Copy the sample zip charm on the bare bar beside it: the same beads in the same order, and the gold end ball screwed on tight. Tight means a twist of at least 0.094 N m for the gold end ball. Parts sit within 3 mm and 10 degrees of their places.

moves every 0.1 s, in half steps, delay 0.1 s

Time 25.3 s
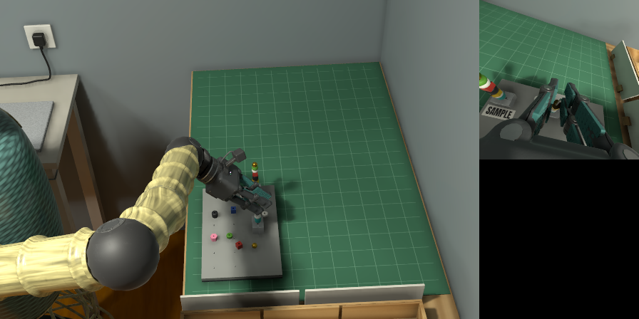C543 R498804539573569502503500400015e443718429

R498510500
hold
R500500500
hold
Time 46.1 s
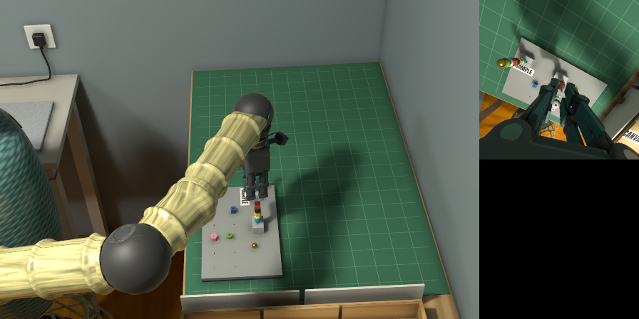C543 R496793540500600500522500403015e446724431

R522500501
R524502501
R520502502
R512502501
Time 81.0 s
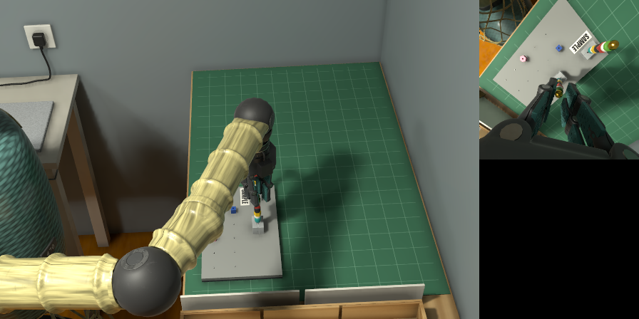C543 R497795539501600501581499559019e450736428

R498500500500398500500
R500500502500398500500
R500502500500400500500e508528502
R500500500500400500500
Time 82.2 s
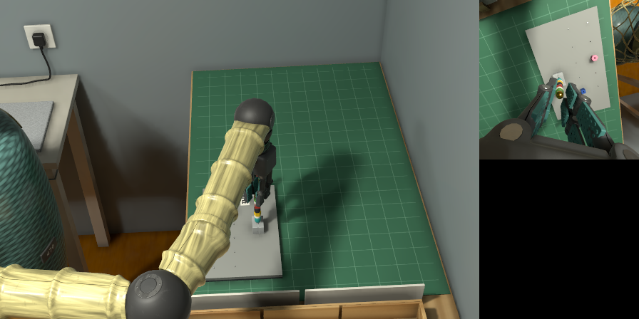C543 R497796539501600501415500552019e453750427

R500500500500524500481
R500500502500550500500
R500498502500574500500
R500498500500590500500
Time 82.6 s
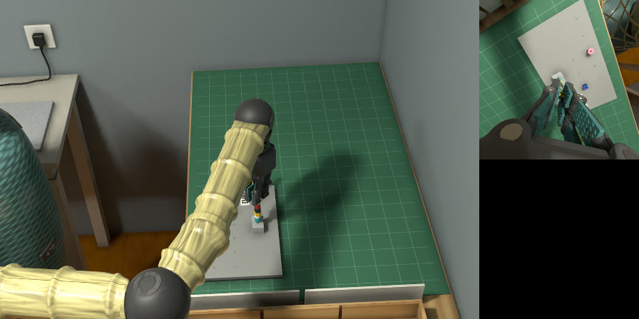C543 R497796539501600501431500573007e453748427

R500500500500596500500e498484502
R500500500500598500500
R500500500500600500500
R498498500500600500500
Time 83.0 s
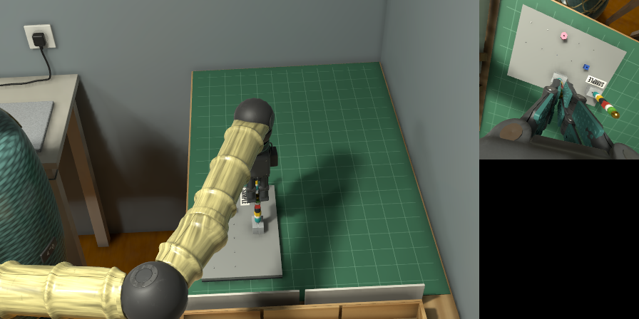C543 R497796539501600501498499600007e452744428

R498498500500600500500
R500498500500602500500e495480503
R500498500500602502500
R500500500502602500500
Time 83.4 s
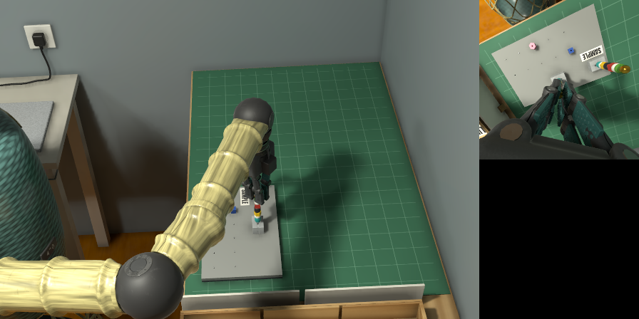C543 R497796539501600500569499573007e451739428

R500498500500604500500
R500498500500604500500
R500500502500604500500
R500500500500604500500
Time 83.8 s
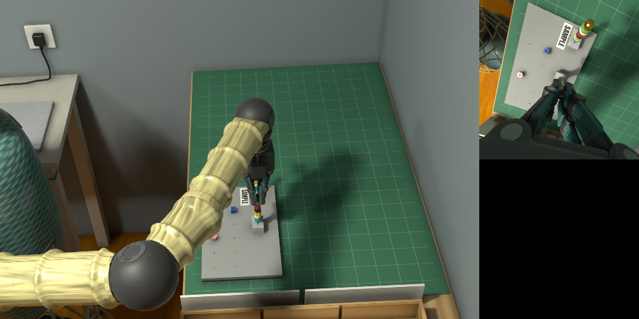C543 R497796539501600500600499502007e449732429

R500498500500604500500
R500498500500604498500e490470506
R500498500500604498500
R500498500500604500500
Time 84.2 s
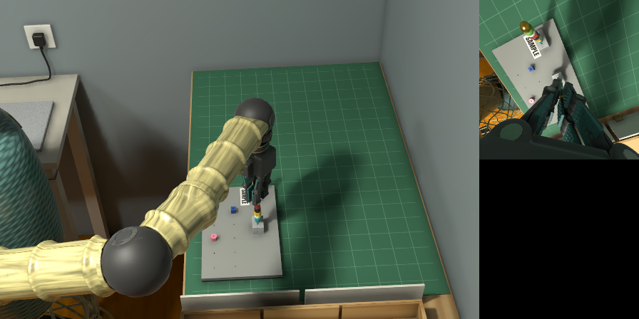C543 R497796539501600500571500429007e447725431

R500498500500602500500
R500498500500604500500
R500498500500604500500
R500500500500604500500
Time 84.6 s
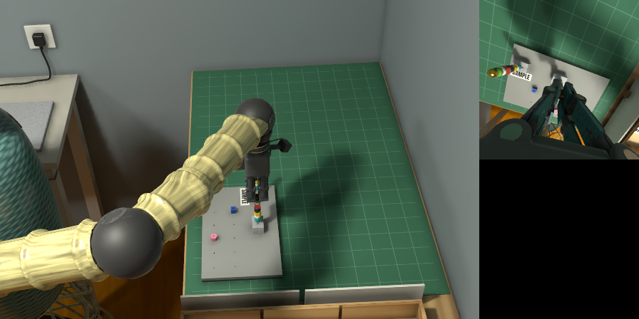C543 R497796539500600501499501400007e444717433

R500498500498608500500
R500498500498608500500
R500498502500608500500
R500498500500610500500
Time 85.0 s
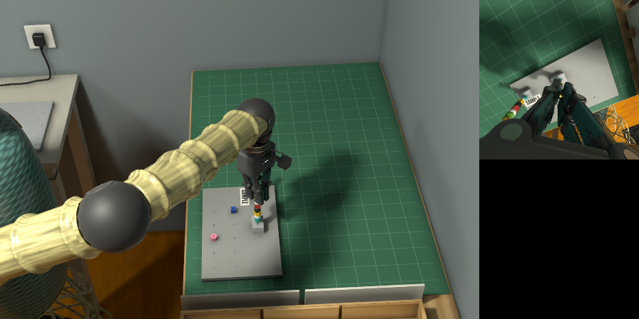C543 R497796539500600500426501433007e439706439

R500498500498610500500
R500500500498608500500
R500498500500606500500
R500498500500574500500
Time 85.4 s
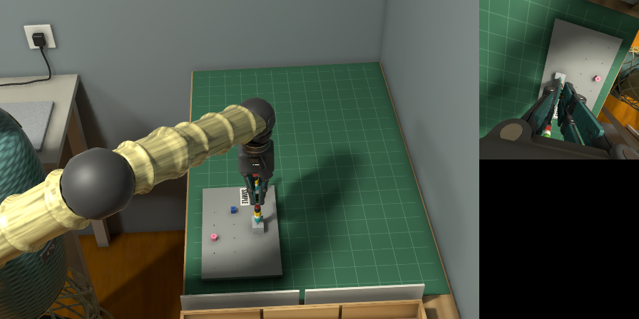C543 R497795539500600501401500510007e433695447

R500498500498530500500
hold
R500500500500500500500
R500500500500500498512
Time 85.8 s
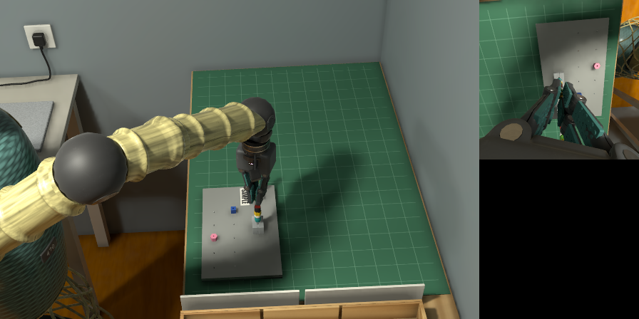C543 R497795539500600500406500533007e431691451

R500500500500484498500
R500500500500460500500
R500500500500432500500
R500500498500406500500
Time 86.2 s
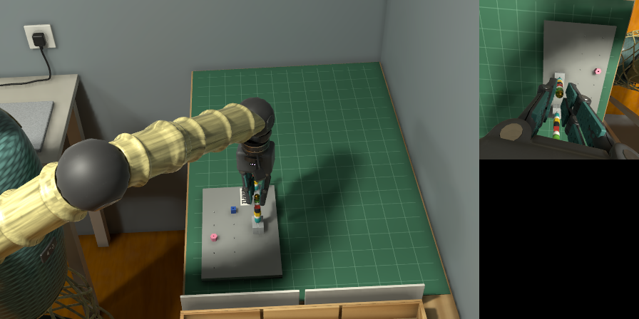C543 R497795539501600500401501513019e432693449

R498500500500394500500
R500500500500392500500
R500500500500392500500
R498502502500392500500
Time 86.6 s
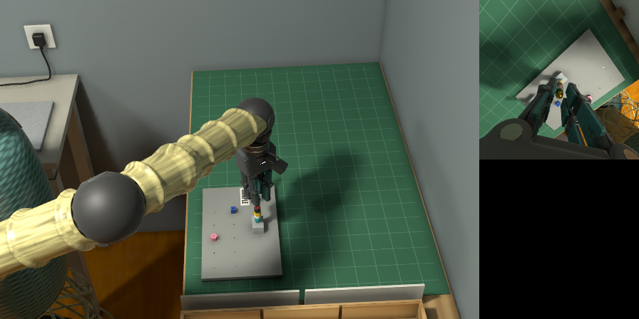C543 R497795539501600500422501437019e438703441

R500502500500392500500
R500500500500394500500
R500500502500398500500
R500502502500398500500
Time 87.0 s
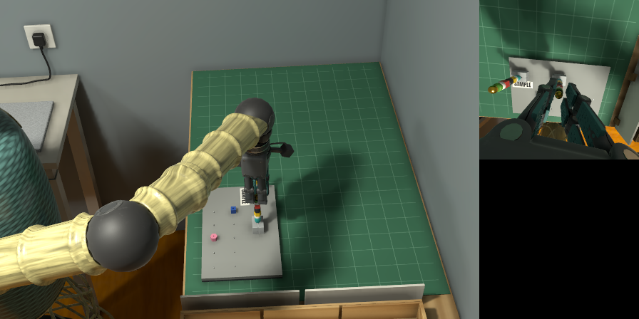C543 R497795539501600501493501400019e442713435

R500502500500396500500
R500500500500396500500
R498500500500398500500
R498500500500396500500
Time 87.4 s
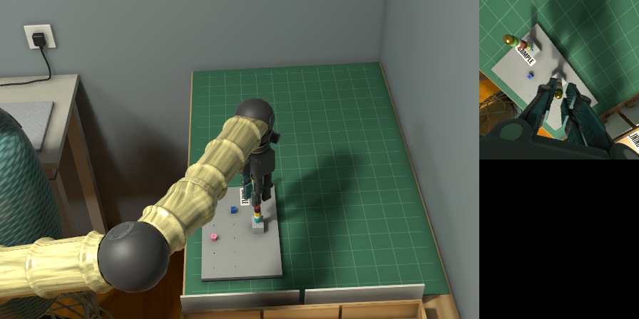C543 R497796539501600501566500425019e446723431

R500500500500396500500
R500500500500396500500
R500500502500396500500
R500502500498396500500e511538496
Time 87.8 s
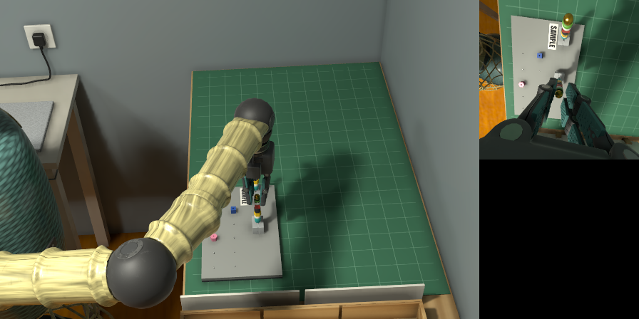C543 R497796539501600501600499495019e448730429

R500500502500398500500
R500500502500398500500
R500500500500396500500
R500500500500396500500
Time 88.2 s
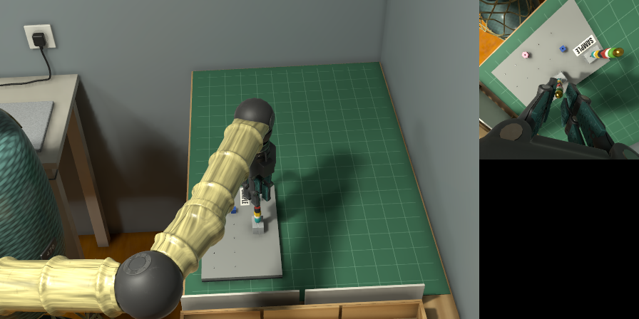C543 R497796539501600501573499568019e450738428

R500500500500396500500
R500500500500398500500
R500500500500400498500
R500502500500402500500
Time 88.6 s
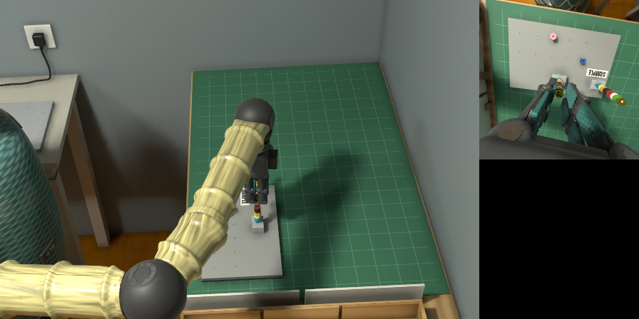C543 R497796539501600501503499600019e452743428

R498500500498402500500e506524501
R500500502500402498500
R500500502500400500500
R500500500498416500500
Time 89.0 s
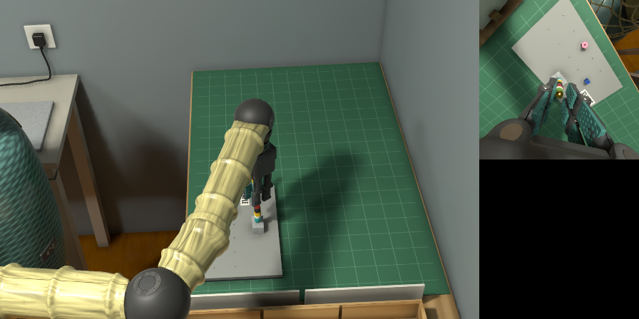C543 R497796539501600501434500575019e453748427

R500500502500456500500
hold
hold
R500500500500524500481
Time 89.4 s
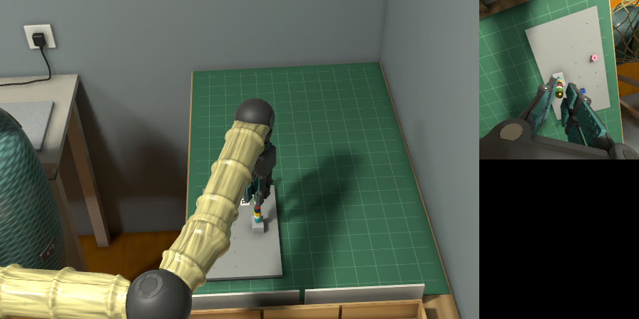C543 R497796539501600501415500552019e453750428

R500500500500550500500
R500500500500572500500
R498498500500590500500e498486502
R498498500500598500500
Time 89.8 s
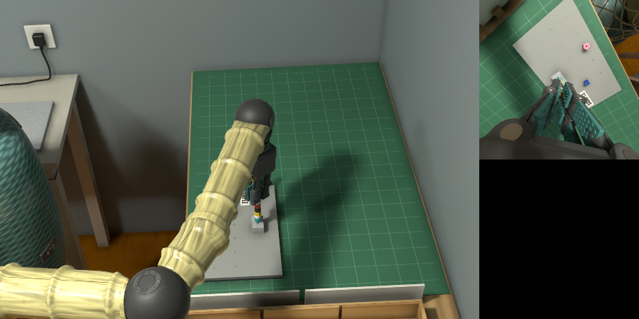C543 R497796539501600501444500583007e453748428

R500500500500600500500
R500500500500600500500
R500498500500598500500e496480501
R500498500500598500500
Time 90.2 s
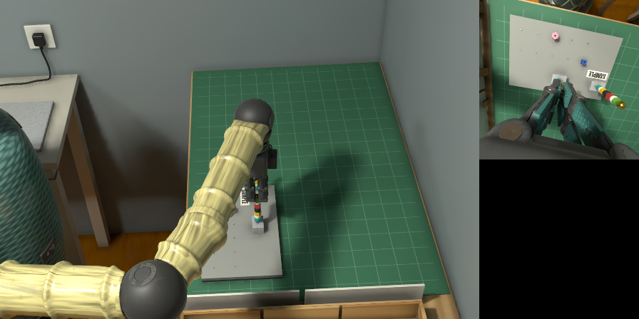C543 R497796539501600501518499598007e452743428

R500498500500602500500
R500498500500604500500
R500500500500604500500
R500500500500604500500e495480503
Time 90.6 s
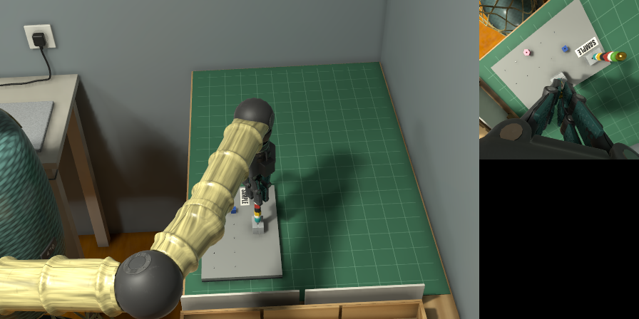C543 R497796539501600500582499557007e450738428

R500498500500604500500
R500498500500602500500
R500498500500602500500
R500500500500604500500
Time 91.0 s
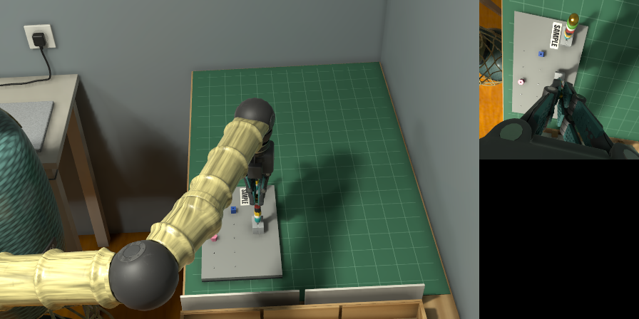C543 R497796539501600500598500482007e449732429

R500500500500604500500
R500498502500604498500
R500498502500604498500
R500498500500604500500
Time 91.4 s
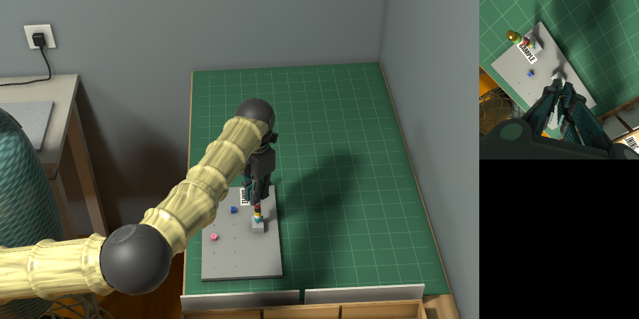C543 R497796539501600500556500417007e446724431

R500498500500604500500
R500498500500604500500
R500498500500606500500e484462515
R500498500500608500500
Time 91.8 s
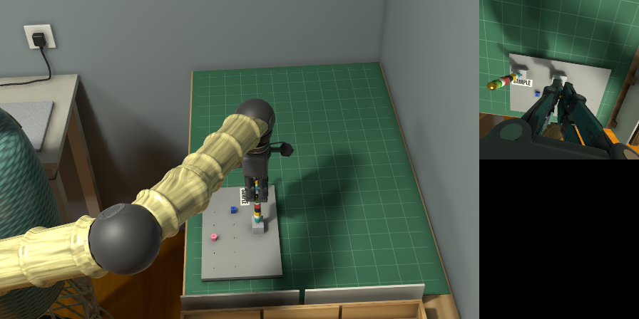C543 R497796539500600501479501402006e443715434

R500498500498608500500
R500498500498608500500
R500498500498610500500
R500498500500610500500
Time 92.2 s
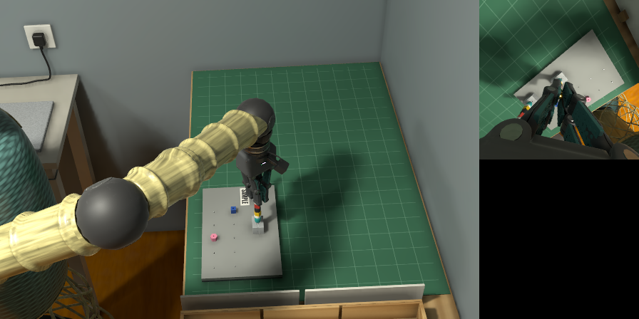C543 R497796539500600500414501450006e439705440

R500496500500608500500
R500496500498606500500
R500496500498576500500
R500496500500532500500
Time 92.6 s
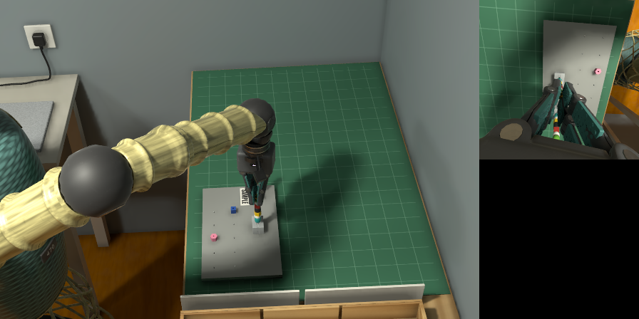C543 R497796539500600501403500526006e433695448

R500498498500508500500
hold
hold
R500498500498500500512
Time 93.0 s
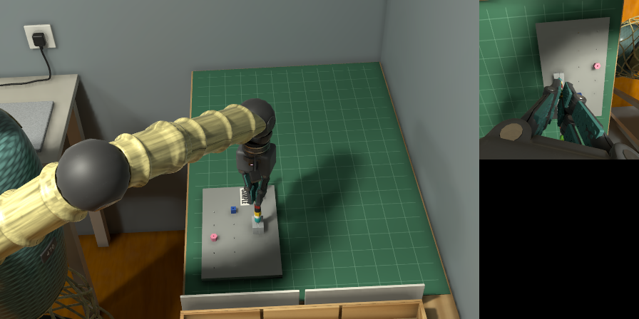C543 R497796539500600501406500533006e432693449

hold
hold
hold
hold
R500500502500468500500
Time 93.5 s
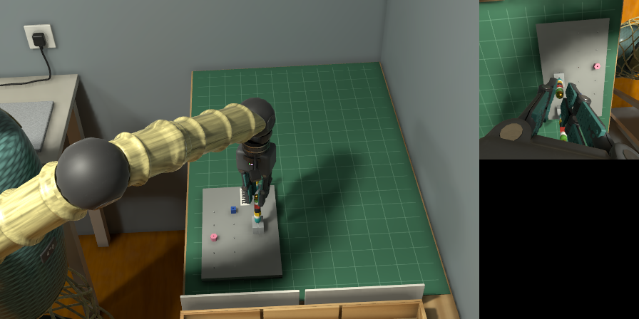C543 R497795539501600500406500533019e432692450

R498500502502424500500
R500500498502400500500
R500500498500396500500
R500500502500396498500
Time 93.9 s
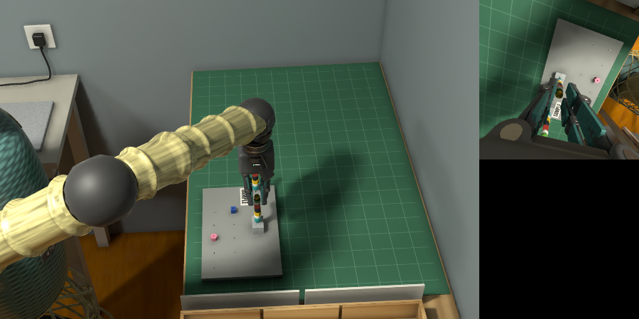C543 R497795539500600501401500485019e435699444

R500502502500396500500
R500502500500394500500
R500500500500394500500
R498500500500394500500
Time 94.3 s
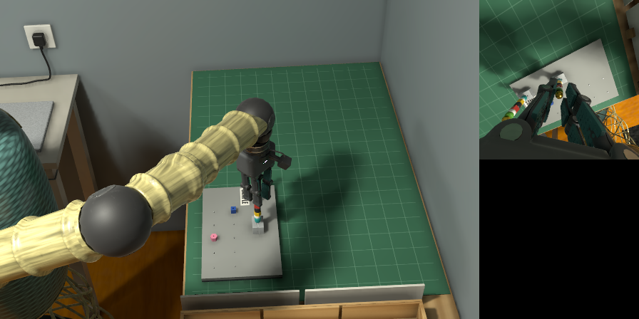C543 R497796539501600500442501419019e441709437

R500500500500394500500
R500500500500396500500
R500500500500396500500
R500500502500394500500
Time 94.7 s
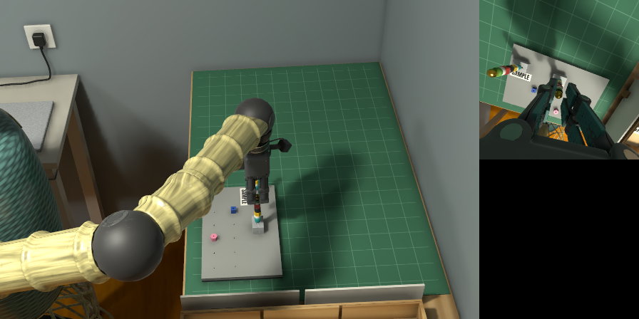C543 R497796539501600500519500402019e444719433

R500502500500396500500
R500502500500394500500
R500500502500394500500
R500500500500398500500
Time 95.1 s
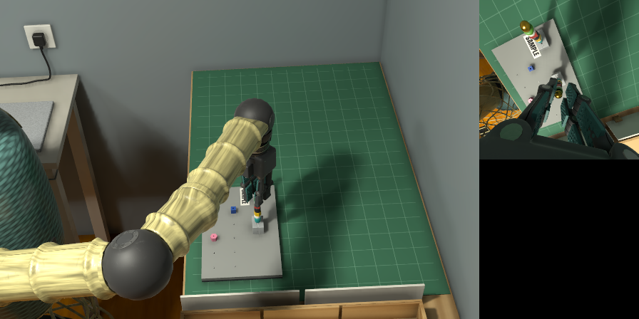C543 R497796539501600501584499446019e447727430

R498500502500400500500e512538494
R500500500500400500500
R500502500500398500500
R500500500500400500500
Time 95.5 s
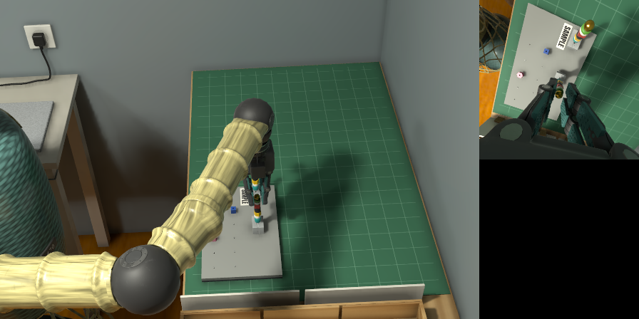C543 R497796539501600501598499521019e450735428

R498500502498400500500
R500500500500400500500
R500500502500400500500
R500500500500400500500
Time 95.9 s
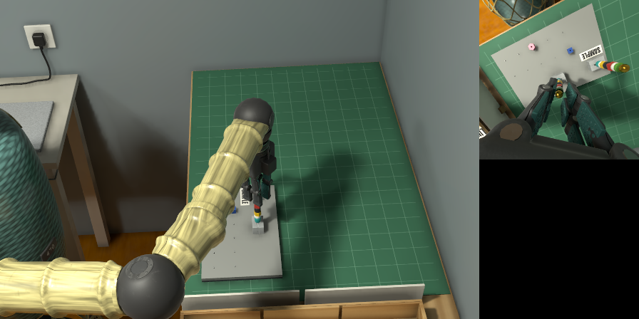C543 R497796539501600501555499583019e451741428

R500500500500400500500e506528499
R500500500500400500500
R500500500500400500500
R500500502500400498500
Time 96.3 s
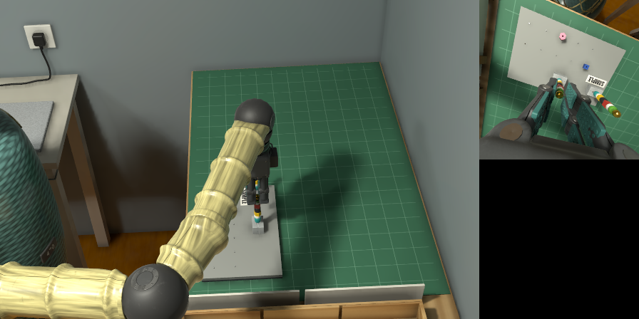C543 R497796539500600501482499598019e452746427

R498502502500400498500
R500500500498408500500
R500498500498442500500
R500500502500480500500
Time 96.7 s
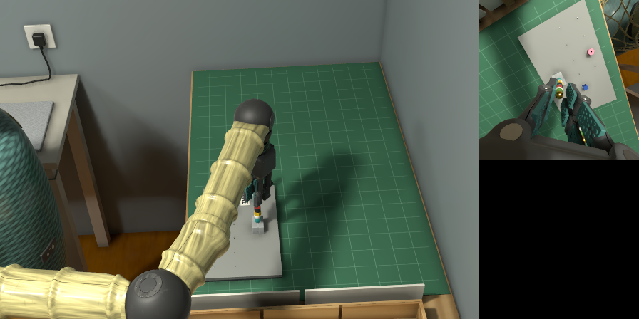C543 R497796539501600501420500560019e453750428

R500500500
hold
R500500500500502500481
hold
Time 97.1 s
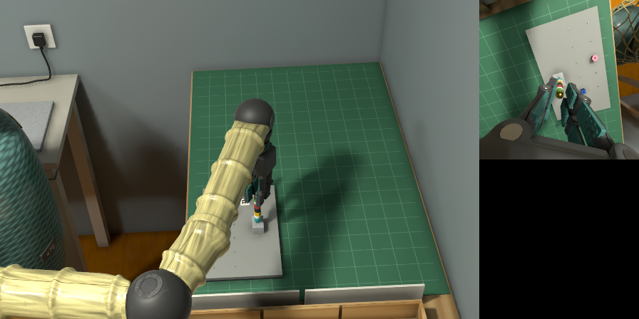C543 R497796539501600501415500552019e453750428

R500500500500500500500
hold
R498500500500506500500
R498500500500542500500e500500500
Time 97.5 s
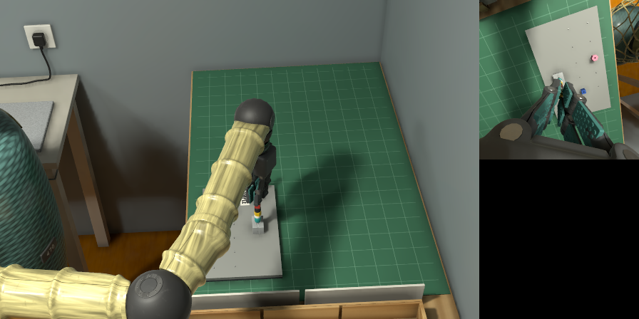C543 R497796539501600501415500552007e453750428

R500498500500582500500
R500498500500598500500
R500498502500600500500
R500498500500602500500e498484502
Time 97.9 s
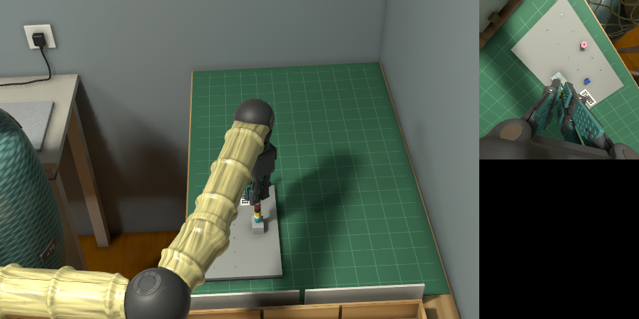C543 R497796539501600501451500587007e452748428

R500498500500602500500
R500498500500602500500
R500498500500602500500
R500498500500600500500
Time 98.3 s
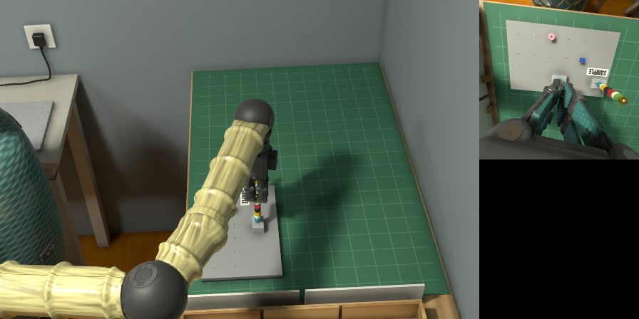C543 R497796539501600500526499597007e452743428

R500498500500602500500
R500498500500602500500e494478501
R500498500500602500500
R500498500500602500500
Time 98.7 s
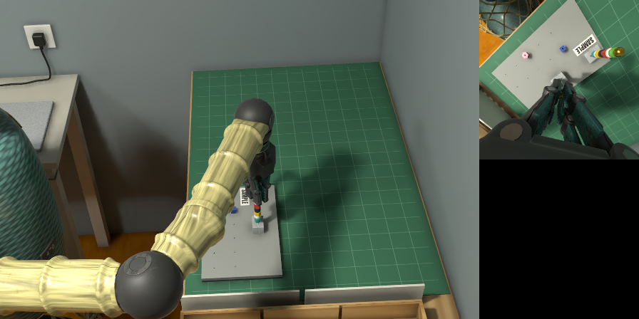C543 R497796539501600500586499551007e450738428

R500498500500602500500
R500498500500602500500
R500498500500606500500
R500498500500606500500e490468506
